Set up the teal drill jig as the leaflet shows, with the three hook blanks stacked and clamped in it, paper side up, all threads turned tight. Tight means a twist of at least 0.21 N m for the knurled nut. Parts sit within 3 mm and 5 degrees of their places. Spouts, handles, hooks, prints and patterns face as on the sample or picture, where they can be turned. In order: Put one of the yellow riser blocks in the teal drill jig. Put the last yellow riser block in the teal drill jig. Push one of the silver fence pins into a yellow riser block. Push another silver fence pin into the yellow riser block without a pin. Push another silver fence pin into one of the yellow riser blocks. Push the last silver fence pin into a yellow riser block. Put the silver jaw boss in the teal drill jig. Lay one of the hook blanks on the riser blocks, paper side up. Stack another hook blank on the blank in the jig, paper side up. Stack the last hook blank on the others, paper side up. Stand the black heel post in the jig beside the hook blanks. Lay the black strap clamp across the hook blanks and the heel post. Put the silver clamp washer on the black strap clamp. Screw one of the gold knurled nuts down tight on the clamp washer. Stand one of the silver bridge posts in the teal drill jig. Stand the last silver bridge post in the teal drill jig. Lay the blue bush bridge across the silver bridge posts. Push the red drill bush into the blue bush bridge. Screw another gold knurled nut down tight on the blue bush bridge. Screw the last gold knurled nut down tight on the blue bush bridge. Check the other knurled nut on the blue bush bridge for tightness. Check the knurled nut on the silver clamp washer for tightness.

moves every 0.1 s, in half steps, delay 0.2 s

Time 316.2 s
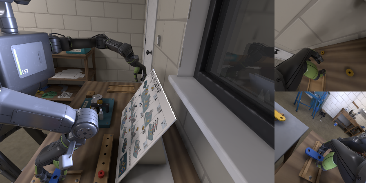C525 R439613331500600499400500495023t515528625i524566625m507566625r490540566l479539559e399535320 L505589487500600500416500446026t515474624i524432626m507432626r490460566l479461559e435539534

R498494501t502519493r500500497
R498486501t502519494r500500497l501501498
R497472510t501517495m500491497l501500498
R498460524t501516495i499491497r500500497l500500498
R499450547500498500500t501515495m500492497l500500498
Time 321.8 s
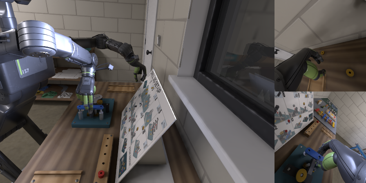C525 R446596409500600499505499400019t515530624i523564625m506564625r490543556l478542551e423518370 L505589487500600500416500446026t515474624i524432626m507432626r490460566l479461559e435539534

R497502499t501514496i499492498m500493497
R497502499
hold
hold
hold
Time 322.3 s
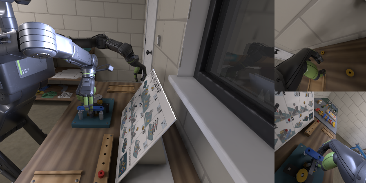C525 R446597409500600499505499400019t515530624i523564625m506564625r490543556l478542551e423519370 L505589487500600500416500446026t515474624i524432626m507432626r490460566l479461559e435539534

R497502499
R497510499t501513496i500493498e506522498
R497516499e508534493
R497516497e507530496
R497510497500500500500
R497504499
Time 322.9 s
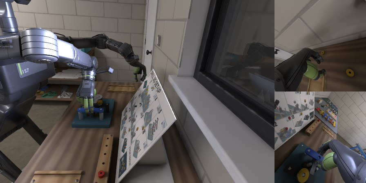C525 R446600409500600499505498400019t515530624i524564625m506564625r490543556l478542551e425524369 L505589487500600500416500446026t515474624i524432626m507432626r490460566l479461559e435539534

R497500499
hold
hold
hold
R497500499t501511497i499494498m500495498
R497498499t500505499i499498499m500498499
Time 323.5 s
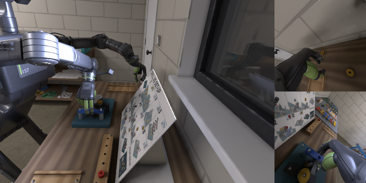C525 R446601409500600498505498400019t515530624i524564625m507564625r490543556l478542551e425525369 L505589487500600500416500446026t515474624i524432626m507432626r490460566l479461559e435539534

Rt500499500i500501500m500501500
Rt500497500i500503500m500503500
Rt500495500i500504500m500504500
Ri500504500m500504500
Rt500497500r500498502l500499502
Ri500502500r500497504l500499503
Rm500501500r500498507l501498506
hold
